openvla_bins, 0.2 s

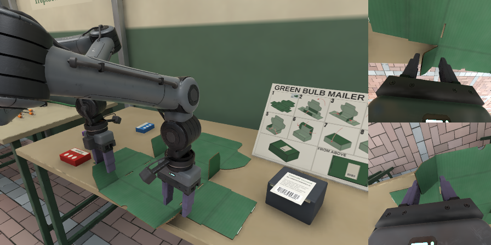R -17 207 566, -5 91 41, -80 -29 53, 50. L -260 142 739, 9 94 32, 79 13 -60, 50. Base. Camera 458, -3 -93 -37

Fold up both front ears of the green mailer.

119 121 132 130 127 129 137 136 125 120 126 128 127 136 128 128 128
